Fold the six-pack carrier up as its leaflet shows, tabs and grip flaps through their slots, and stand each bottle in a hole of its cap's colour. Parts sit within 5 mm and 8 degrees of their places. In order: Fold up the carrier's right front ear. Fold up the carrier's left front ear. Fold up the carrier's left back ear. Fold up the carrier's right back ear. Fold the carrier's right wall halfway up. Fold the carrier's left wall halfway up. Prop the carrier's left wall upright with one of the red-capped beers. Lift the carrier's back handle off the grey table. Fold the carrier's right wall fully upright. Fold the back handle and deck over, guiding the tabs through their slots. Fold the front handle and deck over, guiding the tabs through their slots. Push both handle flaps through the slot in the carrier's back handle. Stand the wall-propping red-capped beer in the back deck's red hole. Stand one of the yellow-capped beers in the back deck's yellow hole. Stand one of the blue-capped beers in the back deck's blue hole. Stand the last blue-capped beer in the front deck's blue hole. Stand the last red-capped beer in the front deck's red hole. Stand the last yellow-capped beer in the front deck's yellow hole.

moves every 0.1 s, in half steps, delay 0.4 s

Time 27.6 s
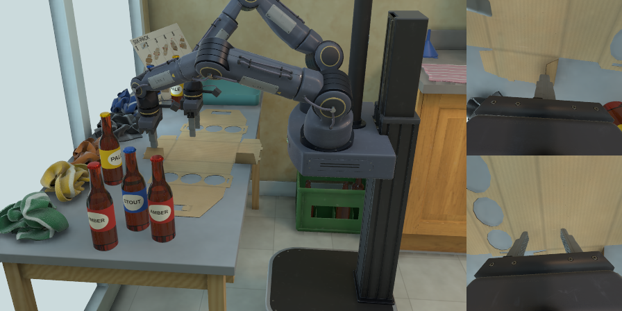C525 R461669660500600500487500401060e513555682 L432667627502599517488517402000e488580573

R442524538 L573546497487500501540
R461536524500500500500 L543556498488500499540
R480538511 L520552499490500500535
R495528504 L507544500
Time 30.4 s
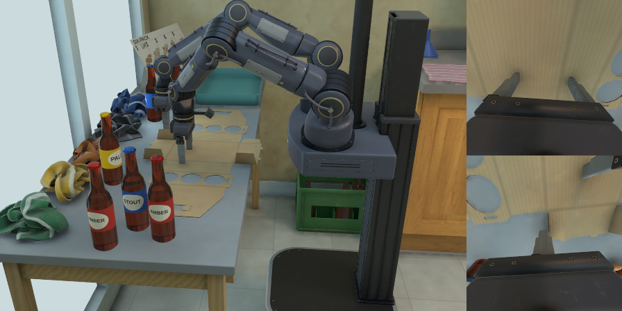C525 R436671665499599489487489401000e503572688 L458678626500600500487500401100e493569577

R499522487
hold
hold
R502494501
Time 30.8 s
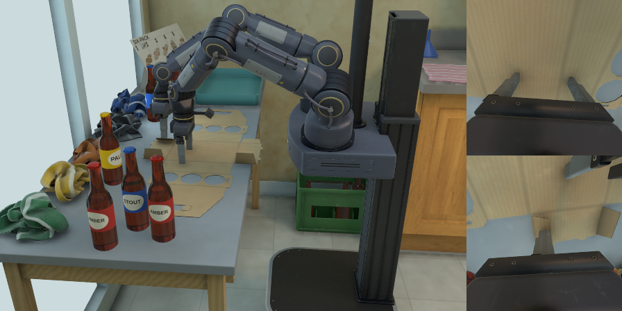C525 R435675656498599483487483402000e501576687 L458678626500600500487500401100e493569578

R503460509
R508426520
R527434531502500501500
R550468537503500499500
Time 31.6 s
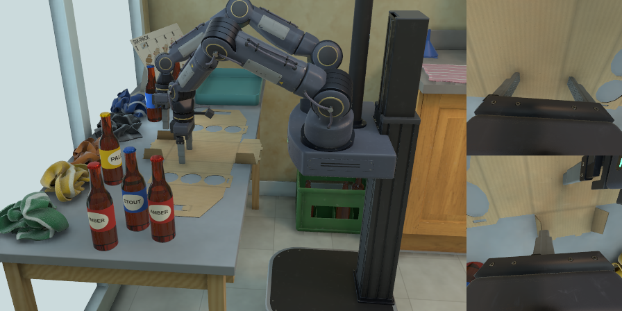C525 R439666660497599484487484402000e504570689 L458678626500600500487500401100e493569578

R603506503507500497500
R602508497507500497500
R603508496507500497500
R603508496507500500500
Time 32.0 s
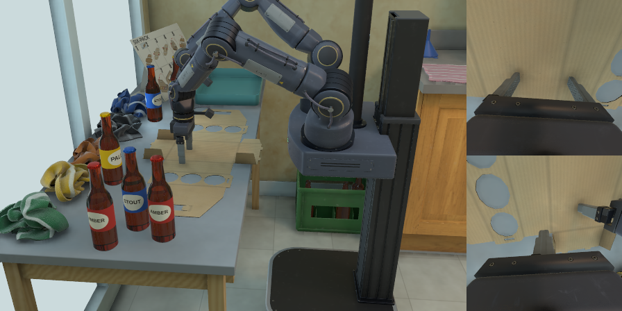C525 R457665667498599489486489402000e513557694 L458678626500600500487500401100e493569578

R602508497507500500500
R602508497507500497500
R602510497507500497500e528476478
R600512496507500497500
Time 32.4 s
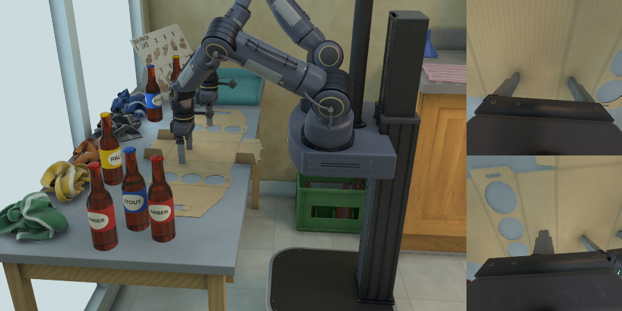C525 R479666667499600494486493401000e522547693 L458678626500600500487500401100e493569578

R594518497
R580528497
R554538499
R526540498
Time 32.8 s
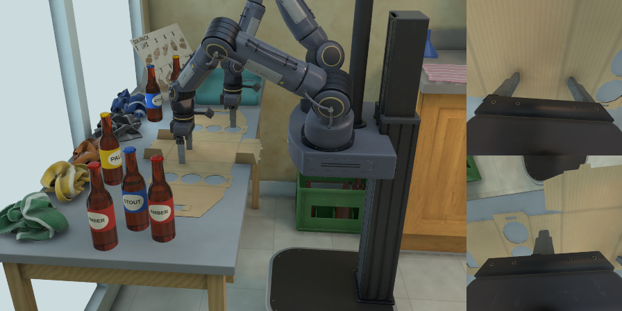C525 R500668666499600498486498401000e529540688 L458678626500600500487500401100e493569578

R510530500
R503518499
hold
R500504500
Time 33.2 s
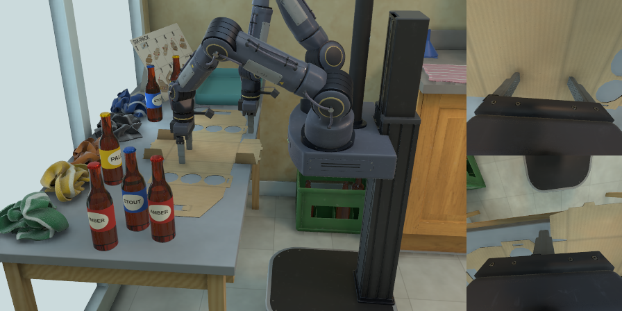C525 R514675666500600500486500401000e529539679 L458678626500600500487500401100e493569578

R500504500
hold
hold
R500502493
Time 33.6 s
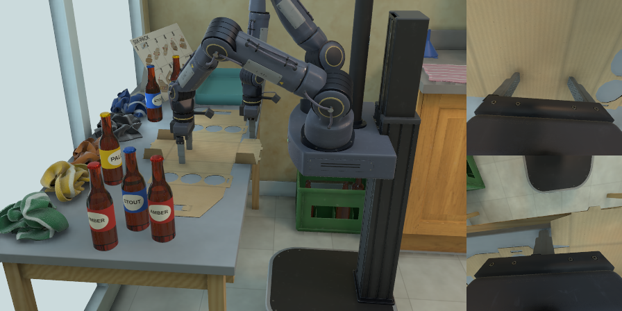C525 R515678666500600500486500401000e524542675 L458678626500600500487500401100e493569578

R501500488
R499500484
R499500487
R498498492
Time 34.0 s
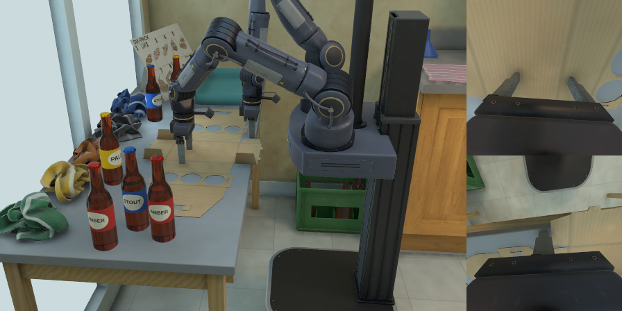C525 R515678666500600500486500401000e524543675 L458678626500600500487500401100e493569578

R500492493
R498482492
R498472489
R497468483496500502500
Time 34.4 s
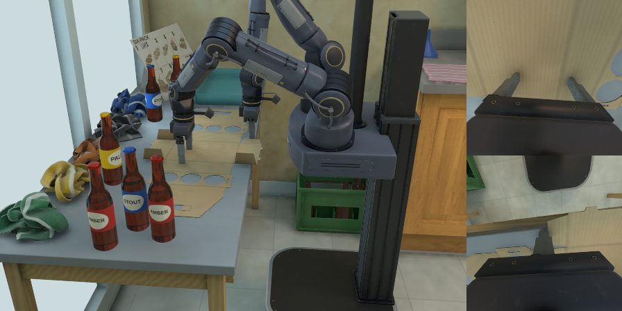C525 R515678664501600500486500401000e524543673 L458678626500600500487500401100e493569577

R497468476491500503500
R496474468486500503500
R495484462486500503500
R494500457485500504500
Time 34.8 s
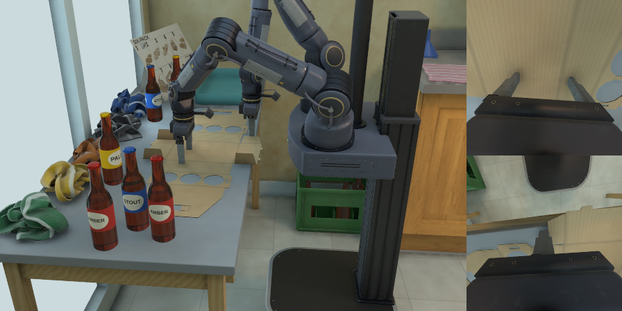C525 R515675663501600500486501401000e527540675 L458678626500600500486500401100e493569577

R495510458486500503500
R496512456487500501500
R495512455489500502500
R496522463
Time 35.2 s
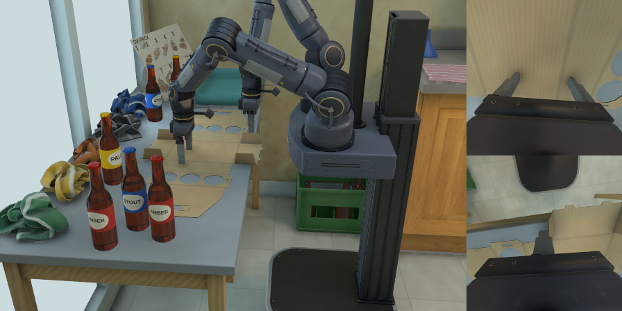C525 R513670656499600492486492401000e531538681 L458678626500600500486500401100e493569577

R498532474
R499524487
hold
hold
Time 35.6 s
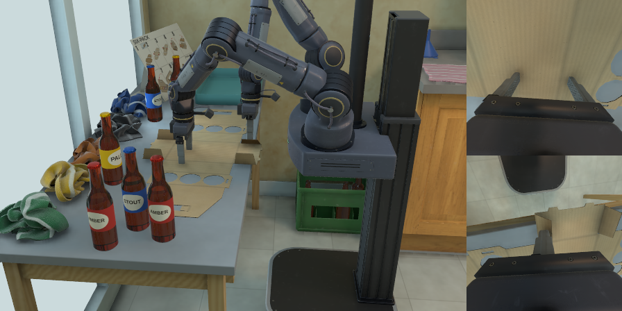C525 R512673647498599484486483402000e527541679 L458678626500600500486500401100e493569577

R502494501
R503460509
R506426512500498500500
R518434488504488501500
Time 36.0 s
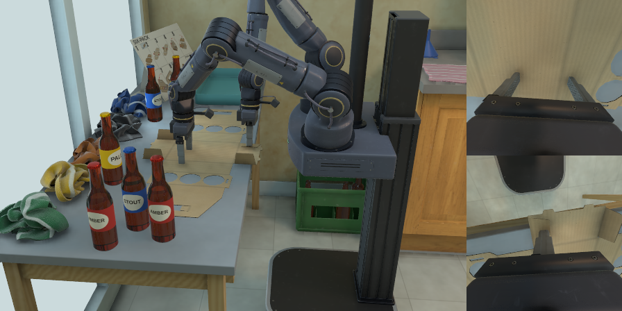C525 R512677645497599483486483402000e523544674 L458678626500600500486500401100e493569577

R530462453510478500500
R543480428516470499500e521488432
R547492425517468500500e514496420
R541526451516468501500
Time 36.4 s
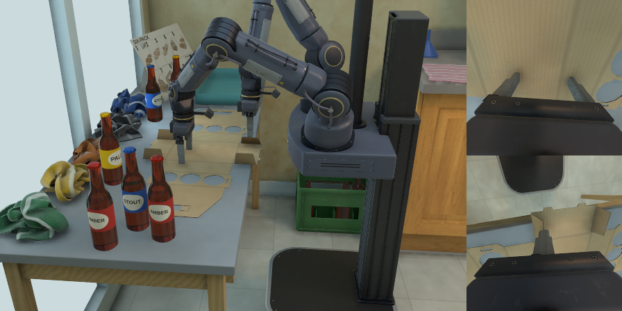C525 R513667646497599483487483402000e530539681 L458678626500600500486500401100e493569577

R534560480514470500500
R519566496510480500500
R509556501
R502538501
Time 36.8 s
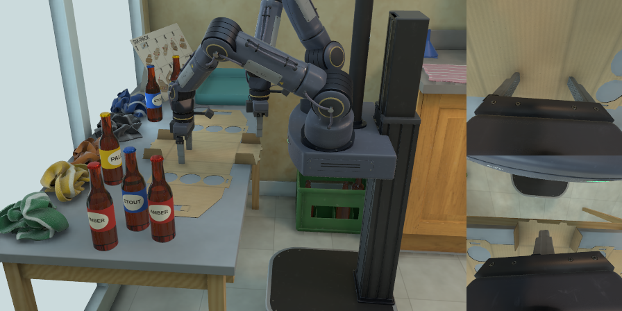C525 R521664632500600494509494401000e536535669 L458678626500600500486500401100e493569577

R502524501
R502510501
hold
hold
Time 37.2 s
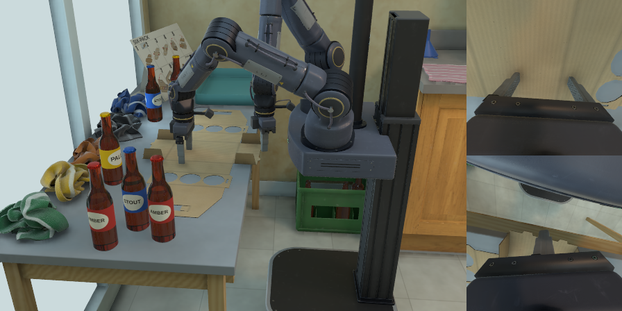C525 R524677631500600501521500402000e531542652 L458678626500600500486500401100e493569578

hold
hold
R494500498
R485502497
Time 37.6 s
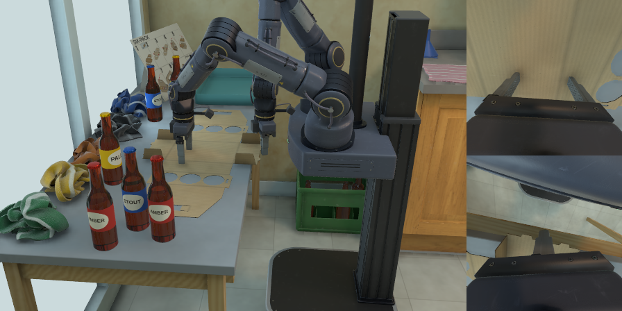C525 R524679631500600500521500402000e530544648 L458678626500600500486500401100e493569578

R484502499
R487498501
R487494501
R488488499
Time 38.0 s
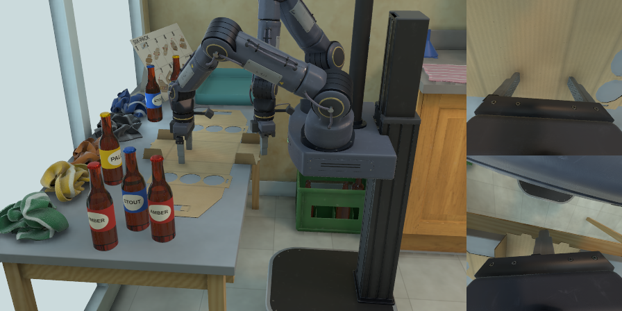C525 R523679631500600500520500402000e530544648 L458678626500600500486500401100e493569578

R488474499
R484460499
R478452500
R471452499
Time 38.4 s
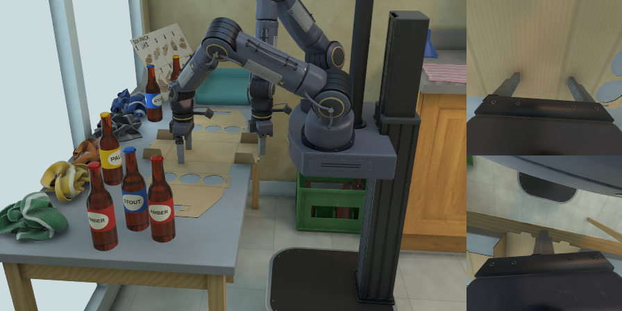C525 R522679631501600501520500402000e528545651 L457678626499600500487500401100e493569578

R464456502
R459460503
R455466505
R452474506
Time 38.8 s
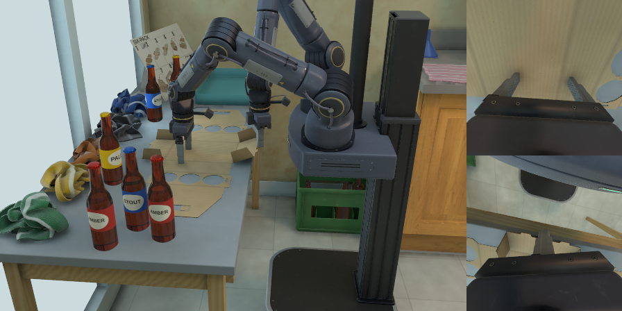C525 R520671632502600501520500402000e530540658 L457678626499600500487500401100e493569578

R449486506
R447496507
R451504507
R462500505499502502500
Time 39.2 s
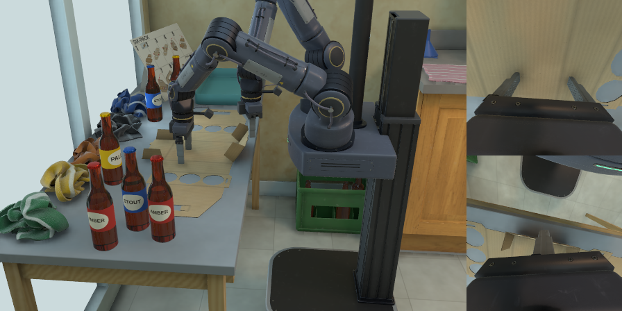C525 R512663633501600500520500402000e532537667 L457678626499600500487500401100e493569578

R486474503499506502500
R503446502501510503533
R494436520502514501500
R467448540500518500540 L507512500
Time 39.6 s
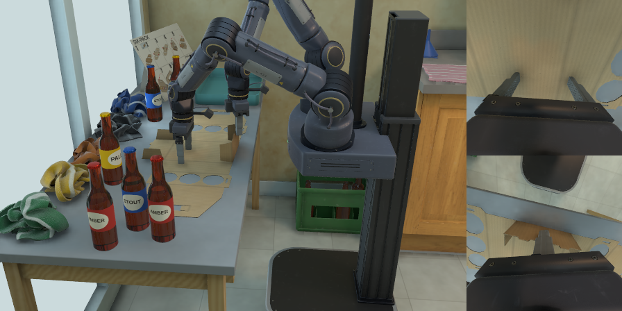C525 R502662634501600500520500402000e529539671 L457678626499600500487500401100e493569578

R441476557500520500540 L507500500
R435506559500520500540 L506484499501500498460
R456550542500518500540 L488462499501506503460
R481584521500518500540 L467442502500514507460
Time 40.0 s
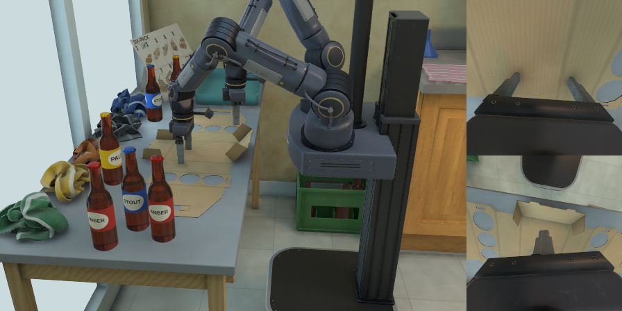C525 R499652637500600500512500401000e534536675 L457678626499600500487500401100e493569578

R497598505500518500540e437548468 L443438509499520509500
R500590500500516500535e442548467 L423444517499522509500
R502574501502514501500e456540469 L410462528499522512460
R503558499501510503500e468534473 L406478537501524513460
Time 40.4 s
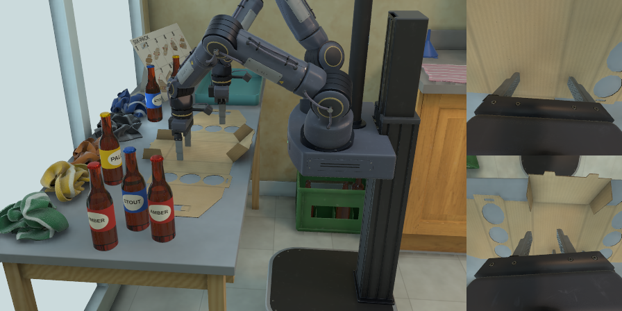C525 R488657647500600500498500400058e531538681 L456673626498600500484500401100e494567577

R503544499499506502500e476528481 L408500545498524513460
R503532499e480522486 L413518552498522513460
R502516501e487514494 L431538550500518510460
Re491512496 L448552540502514508473
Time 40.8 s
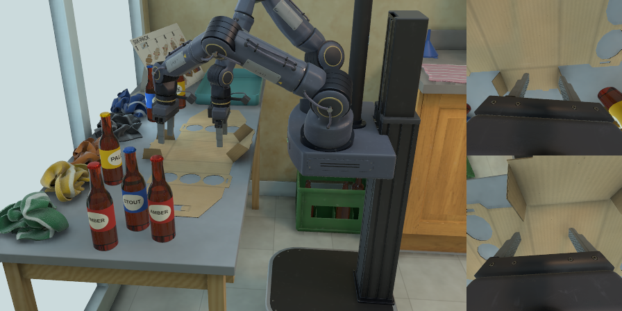C525 R488674647501600500487500401100e519547674 L439663631491600501469498405060e493568578

R502514501 L468558524501508506500
L484548513
L495534504
L499518502
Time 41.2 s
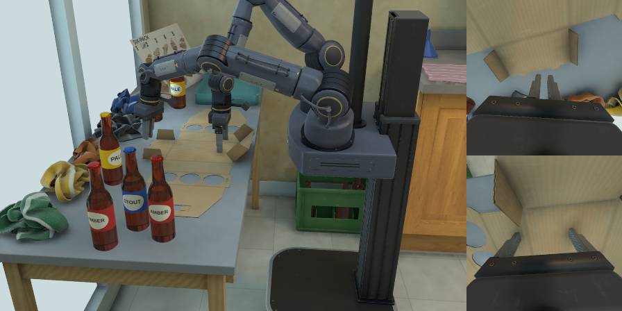C525 R488678647500600500485500401100e516550671 L422668641485599502455495411006e488583590

L500510500
L502506501
L503504499
hold
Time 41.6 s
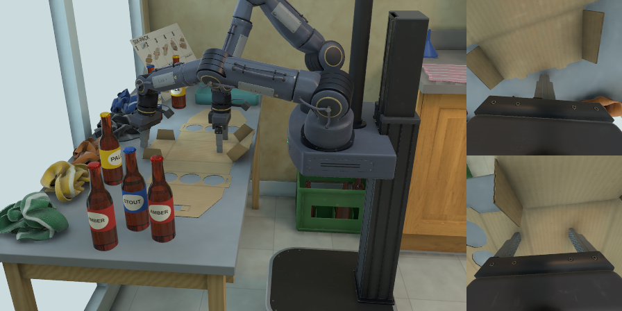C525 R488678647500600500485500401100e516550671 L419677643483599503453495412000e487593595

hold
L507502497
L512500496
L515500496
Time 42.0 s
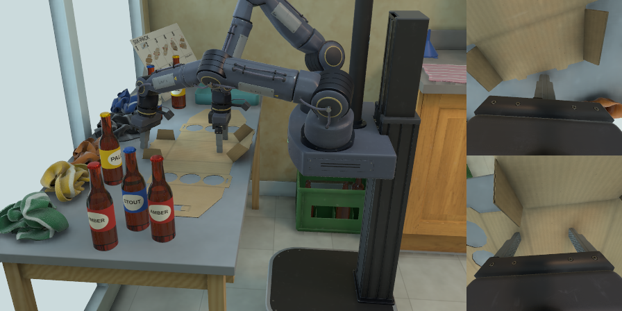C525 R488678647500600500485500401100e516550671 L419678643483598503453494412000e487594596

L515498496498498499500
L511494498
L508488498
L511474498
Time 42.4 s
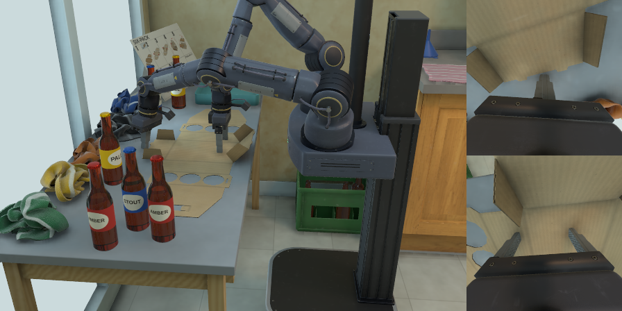C525 R488678647500600500485500401100e516550671 L420678643483598503453494412000e487593595

L514462497
L521456498499502494500
L529454496500502490500
L535458495497500486500
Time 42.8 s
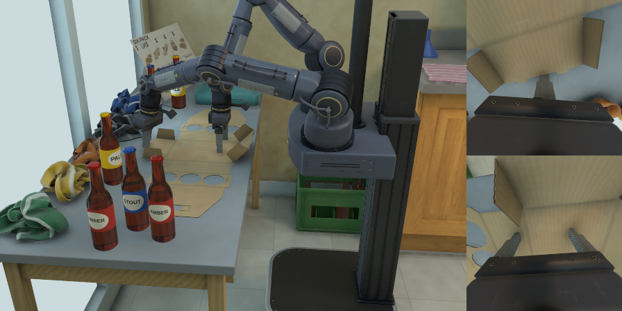C525 R488678647500600500485500401100e516550671 L421676643482598503454494411000e487590594

L541462494497500483500
L545468495497500483500
L548474494497500483500
L553490493497500486500
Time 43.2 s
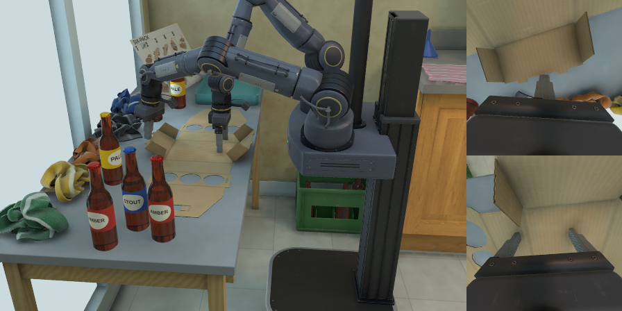C525 R488678647500600500485500401100e516550671 L423668642484599503454495412000e488584592

L556504493498500489500e503484478
L552508492e503484475
L541502494
L522472496502498501500
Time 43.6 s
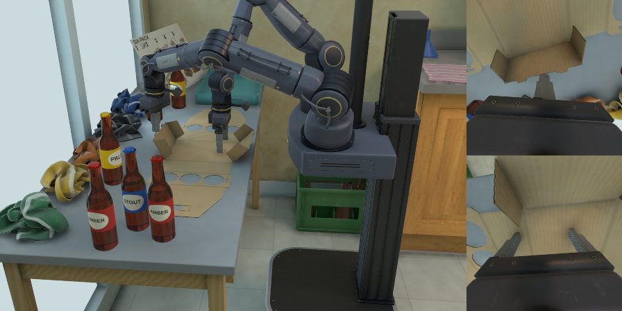C525 R488678647500600500485500401100e516550671 L433660641496600501454499411000e490579590

L506440495501496503500
L500420476501494506500
L501418450503494507500
L503436422503494507500
